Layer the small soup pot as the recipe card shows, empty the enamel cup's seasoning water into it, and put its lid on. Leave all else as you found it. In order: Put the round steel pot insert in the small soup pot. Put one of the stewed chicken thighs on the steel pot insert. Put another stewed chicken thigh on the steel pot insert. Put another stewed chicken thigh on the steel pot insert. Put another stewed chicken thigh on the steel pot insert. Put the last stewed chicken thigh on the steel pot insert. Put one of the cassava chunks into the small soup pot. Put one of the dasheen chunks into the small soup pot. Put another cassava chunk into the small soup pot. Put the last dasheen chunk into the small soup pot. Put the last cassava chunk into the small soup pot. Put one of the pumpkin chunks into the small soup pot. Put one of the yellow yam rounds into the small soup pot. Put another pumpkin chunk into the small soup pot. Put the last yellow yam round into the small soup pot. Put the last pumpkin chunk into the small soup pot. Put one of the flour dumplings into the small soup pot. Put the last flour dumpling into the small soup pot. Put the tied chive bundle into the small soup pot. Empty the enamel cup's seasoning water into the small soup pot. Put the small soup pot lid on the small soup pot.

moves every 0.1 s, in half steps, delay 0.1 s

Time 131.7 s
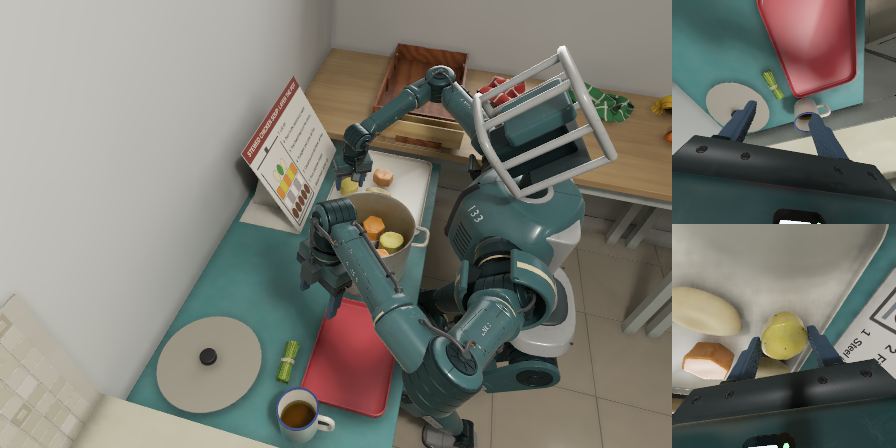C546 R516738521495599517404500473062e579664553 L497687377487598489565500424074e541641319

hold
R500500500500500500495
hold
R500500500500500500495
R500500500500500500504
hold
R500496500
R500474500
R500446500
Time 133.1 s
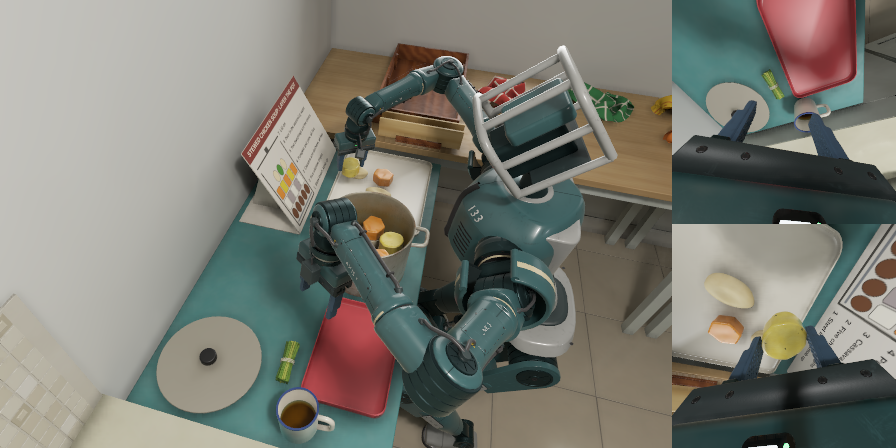C546 R516710518493599516407500463059e582654552 L497687378487598489565500424074e541641319

R499394455500478500500
R499404438500478500500
R498418426500478500500
R495436408500476500500
R496454396500476500500e456460449
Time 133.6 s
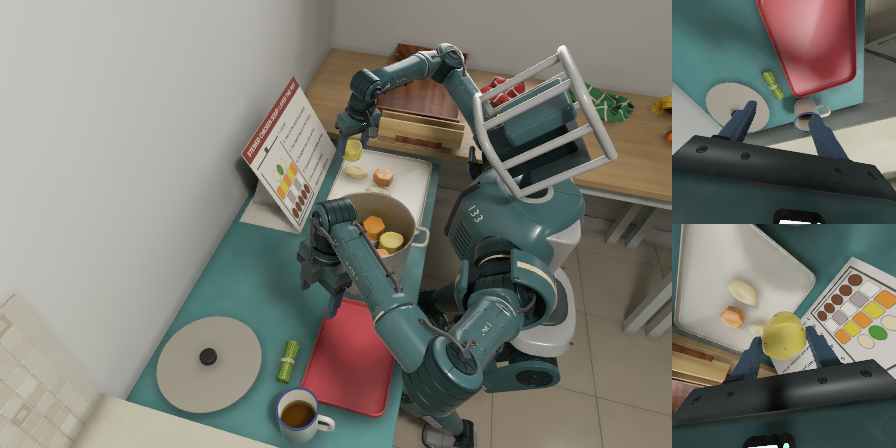C546 R516688504490598515416500446059e578645546 L497687378487598488565500424074e541641319

R499476389500476500500e453464444
R498490387500478500500e450474442
R497498383498478500500e447480437
R497502383498476500500e447482431
R498512385500476500500e451488430
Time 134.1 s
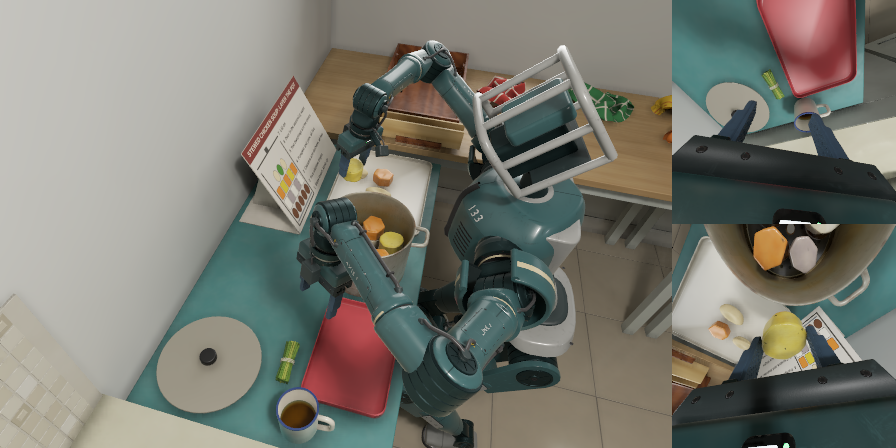C546 R515683474488598512429500430059e565636531 L497687378487598488565500424074e541641319

R500526395500478500500
R499560424498478500500
R498590453498478500500
R499610480498482500500
R500610494498488500500e478544503
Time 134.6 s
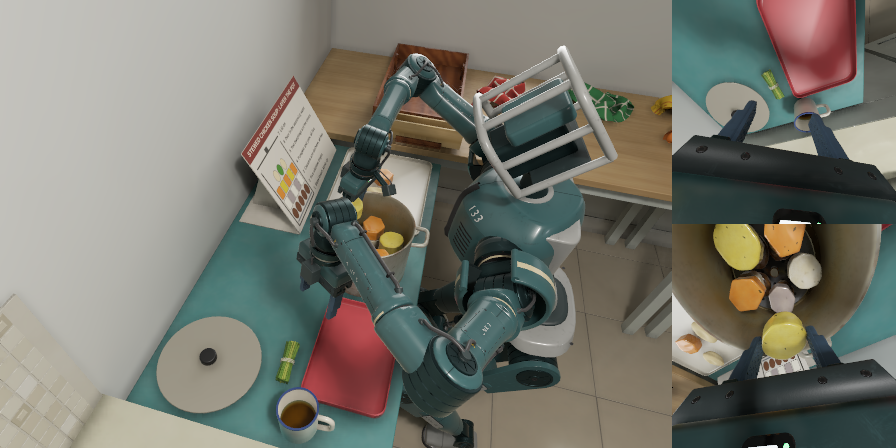C546 R515698454485598510444500417059e553639517 L497687378487598488565500424074e541641319

R502592500
R502568500
R502546500
R500532500500500500510
R500520502
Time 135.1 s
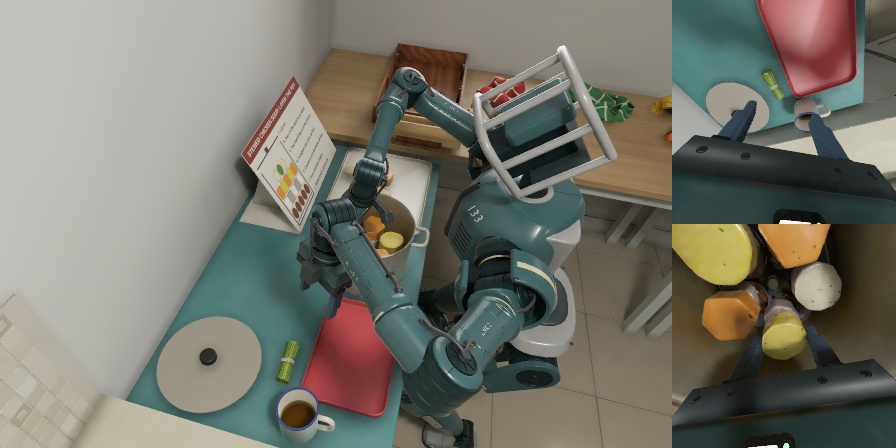C546 R515717453485598509447500415059e549648517 L497687377487598489565500424074e541641319

R500510502
hold
hold
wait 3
R500476500
R500450500500500500506
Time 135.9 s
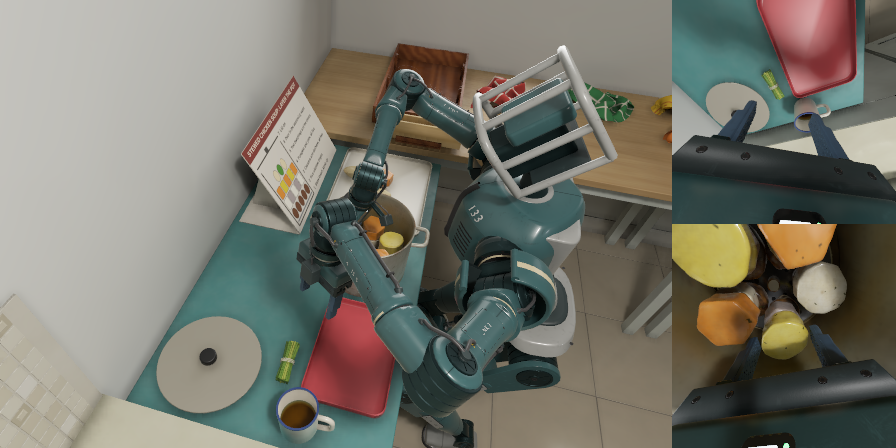C546 R515719454485598509447500415069e549649518 L497687377487598489565500424074e541641319

R500420500
R501404504
R506400525500498500500
R517414549502496500500e545464538
R525446576502494500500e554480561
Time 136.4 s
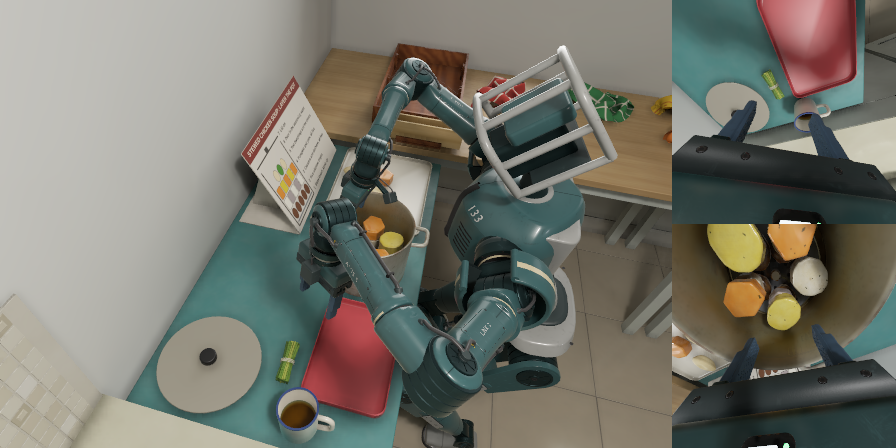C546 R515699455485598509448499415075e553641520 L497687377487598489565500424074e541641319

R534474593e561502579
R536494602500496500500e569516586
R537500604500494500500
R537500606
R537500604502496500500
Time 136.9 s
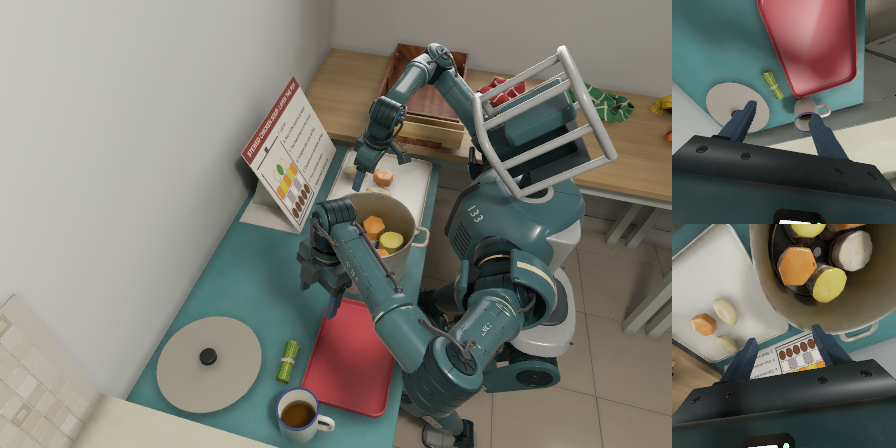C546 R525692482484598508453499412075e575644544 L497687377487598489565500424074e541641319

R537502604502496500500
R537504606502494500500e592538555
R537510606e594540546
R537516604502496500500
R536524600502496500500
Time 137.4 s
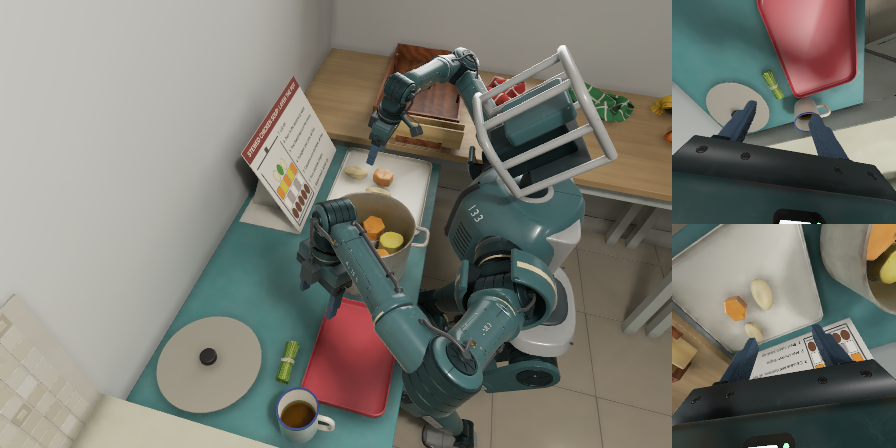C546 R534693507484598507456499410075e594652556 L497687378487598489565500424074e541641319

R535534596502494500500
R533552591
R530568579502496500500
R522584563502496500500
R516590546500494500500
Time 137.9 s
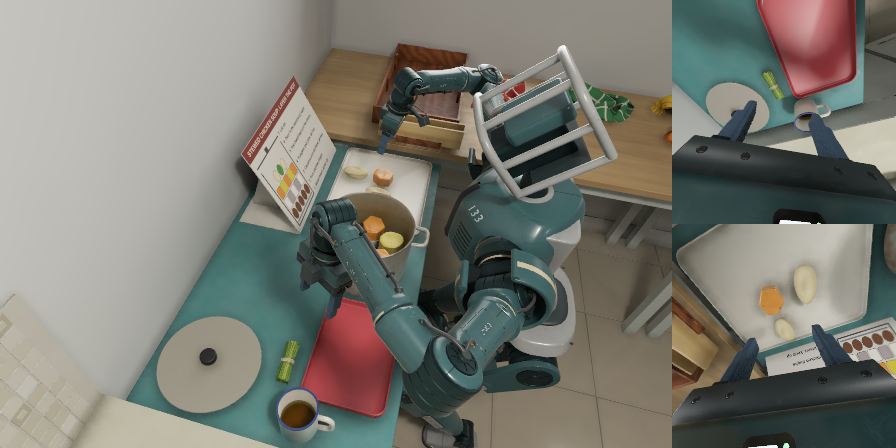C546 R543706533484598507461500408075e620669561 L497687378487598489565500424074e541641319

R508580525
R505562511
R500534502
hold
hold
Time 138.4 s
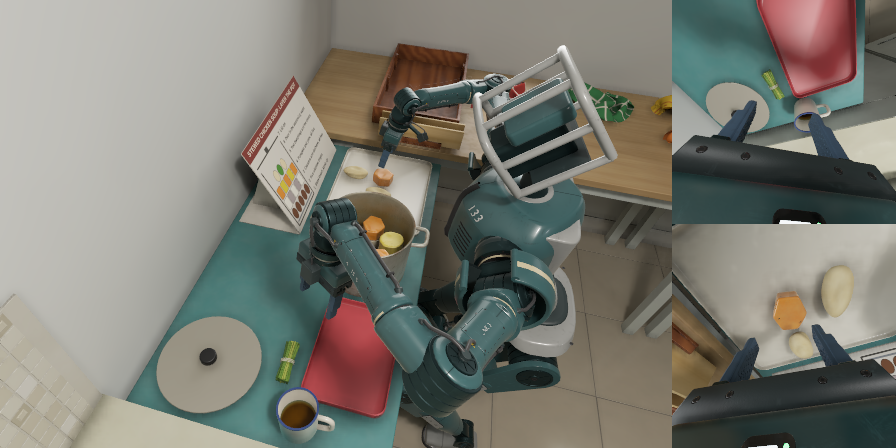C546 R545722537484598506463500407075e624673561 L497687377487598489565500424074e541641319

hold
R499516488
R499536478
R499552482
R499558490
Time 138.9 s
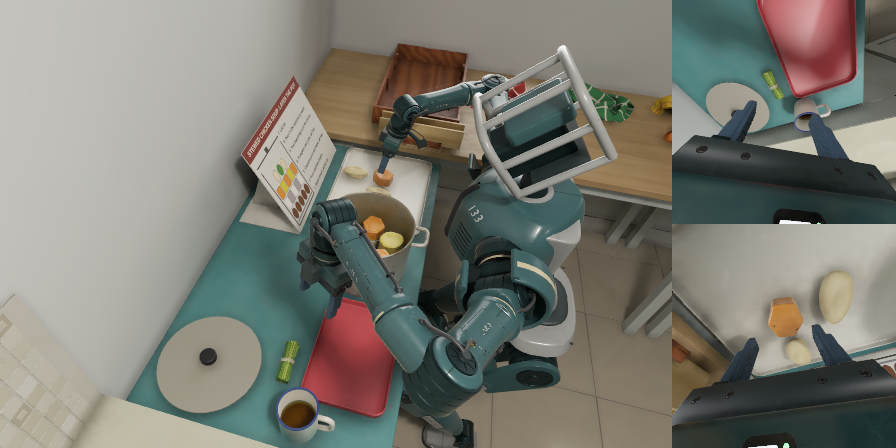C546 R545727535484598506463500407075e623673561 L497687377487598489565500424074e541641319

R501550496
R501536498500500500495
R500522500
R500510500500500500495
hold
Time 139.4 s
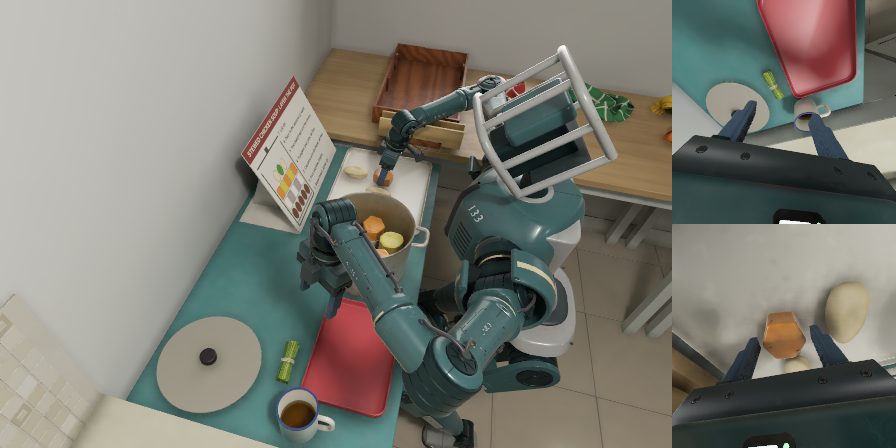C546 R545737534484599506463500407066e622674561 L497687378487598489565500424074e541641319

R500500500500500500495
hold
R500500500500500500495
R500500500
R500500500500500500495
